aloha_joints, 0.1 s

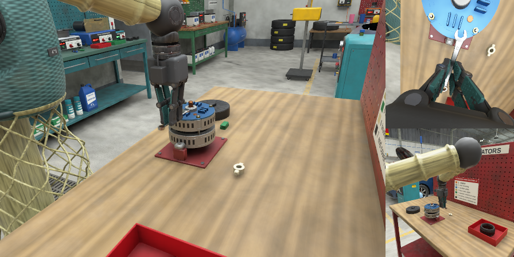R joints 125 56 46 112 -77 -71 -21, 683 -337 170, 0 -1 -100, 92 -38 0, 10. Torso joints 700. Camera 802 -954 424, -10 90 -42, 100 9 -4
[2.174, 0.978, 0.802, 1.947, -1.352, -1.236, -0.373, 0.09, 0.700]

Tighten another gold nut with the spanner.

[2.159, 0.968, 0.821, 1.952, -1.358, -1.236, -0.710, 0.00, 0.700]
